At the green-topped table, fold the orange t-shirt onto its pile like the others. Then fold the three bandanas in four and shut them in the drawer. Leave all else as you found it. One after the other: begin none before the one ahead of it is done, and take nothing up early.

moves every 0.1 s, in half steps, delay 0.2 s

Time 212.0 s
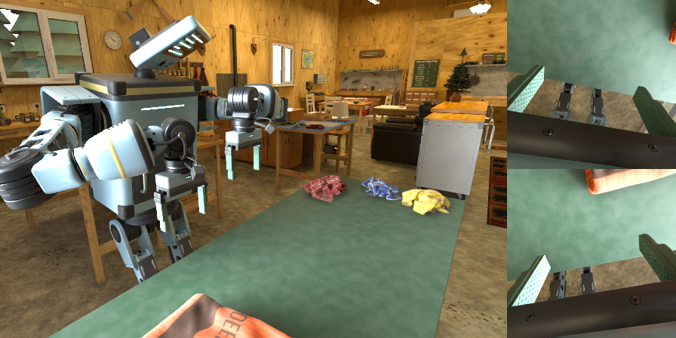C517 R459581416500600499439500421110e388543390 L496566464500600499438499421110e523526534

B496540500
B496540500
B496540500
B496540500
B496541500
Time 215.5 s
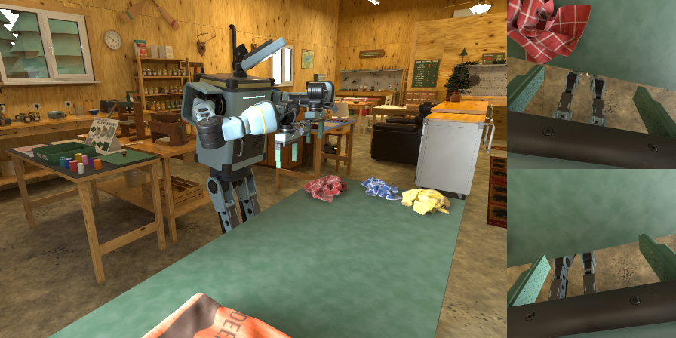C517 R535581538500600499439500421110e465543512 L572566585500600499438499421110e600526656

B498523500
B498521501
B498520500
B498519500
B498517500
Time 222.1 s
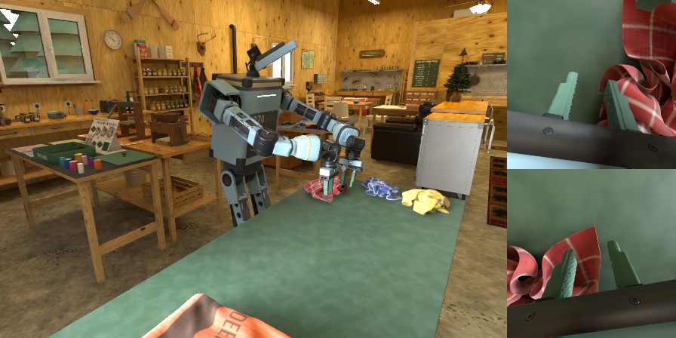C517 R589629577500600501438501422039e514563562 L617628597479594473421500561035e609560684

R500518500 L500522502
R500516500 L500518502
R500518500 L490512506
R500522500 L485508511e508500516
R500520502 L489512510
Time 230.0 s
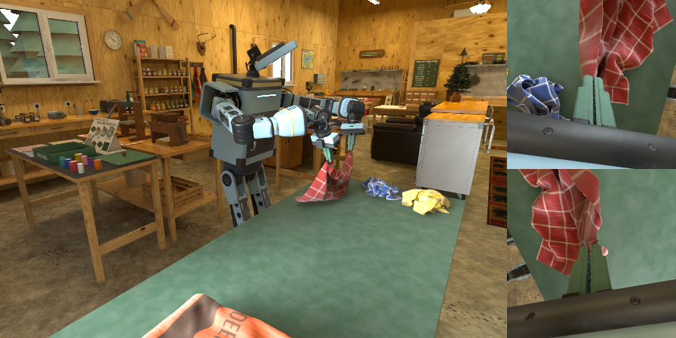C517 R584581560533592521568493427002e491544540 L622581608484590460422513561001e621540705

R499442487494476484500 L510442509493500494500
R498434489495486488500 L510436509493500494500
R498426489494496492500e496464493 L512428509495500495500
R498424491494500492500e498460493 L512424509496500493500
R498424491496500493500e499462496 L511422507494500492500
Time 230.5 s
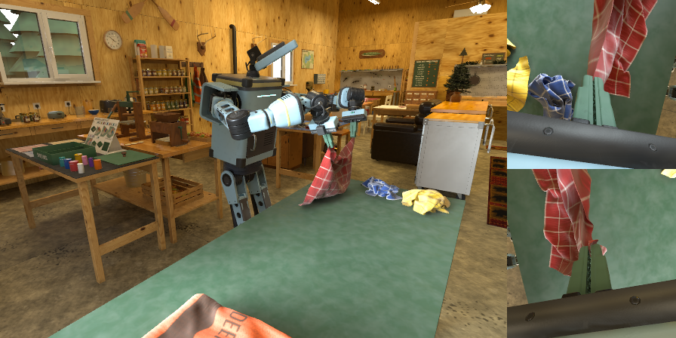C517 R584566557540589523577481439002e489540538 L624566610488589456422520560001e622535708

R498424489496500493500 L511424507494500492500
R499422487494500492500 L513424507494500492500
R498424489493500494500 L512424509496500493500e501460504
R498424491494500492500 L512424509496500493500
R498424491494500492500 L512422509496500493500
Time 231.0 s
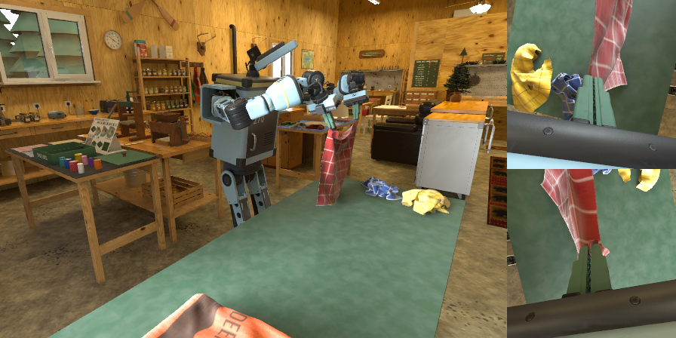C517 R583542554546587518575472441002e489528537 L628542612495587450424529558001e623523710

R498428489496500493500 L511428507493500494500
R499456494 L507456504
R500486498498500500500
L500500498500500498500
hold
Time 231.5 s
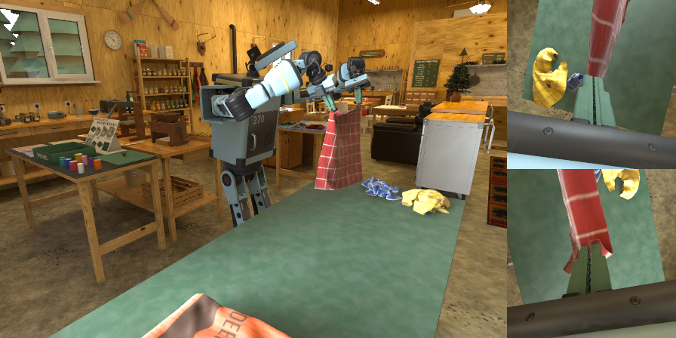C517 R583528553550585515574466442002e490522537 L630528614498585447426534557001e622517710

hold
hold
hold
hold
hold
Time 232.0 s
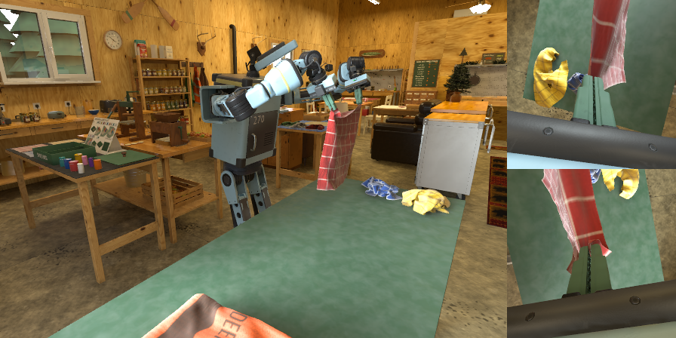C517 R583528553550585514574466442002e490521537 L630528614499585447426535557001e622517710

hold
hold
hold
hold
hold
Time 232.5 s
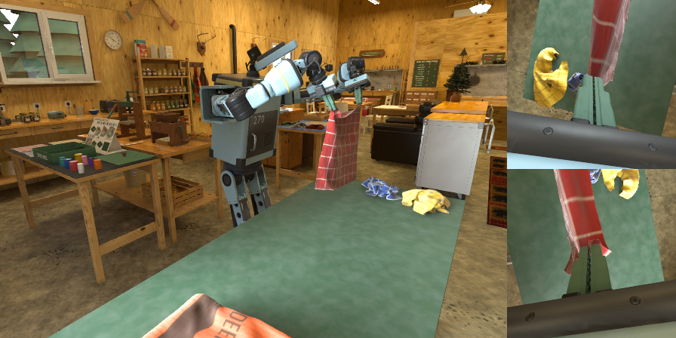C517 R583528553550585514574466442002e490521537 L630528613499585447426535557001e622517710

hold
hold
hold
hold
hold
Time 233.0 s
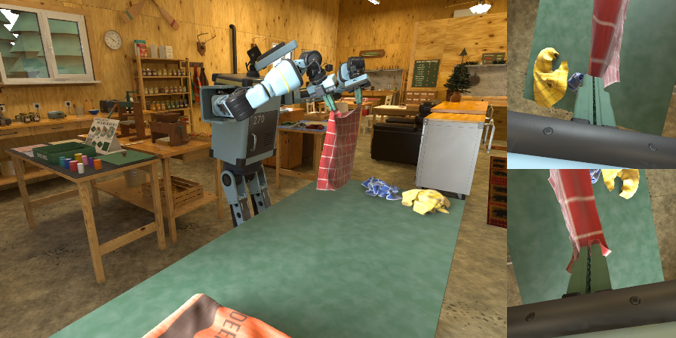C517 R583528553550585514574466442002e490521537 L630528613499585447426535557001e622517710

hold
hold
hold
hold
hold
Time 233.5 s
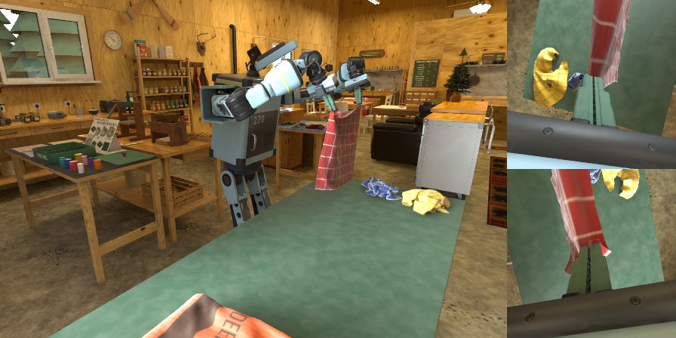C517 R583528553550585514574466442002e490521537 L630528613499585447426535557001e622517710

hold
hold
hold
hold
hold
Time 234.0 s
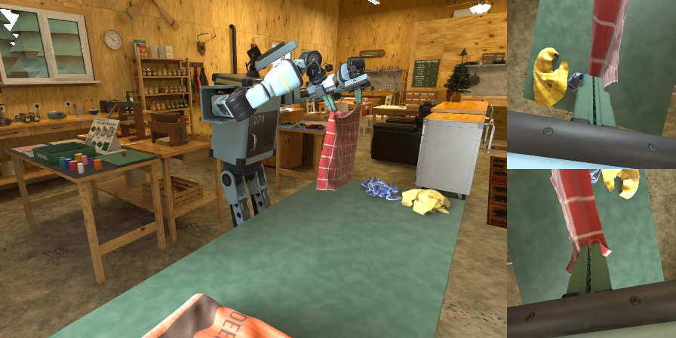C517 R583528553550585514574466442002e490521537 L630528613499585447426535557001e622517710

B500499500
B499496500
B498493500
B497490500
B496486500
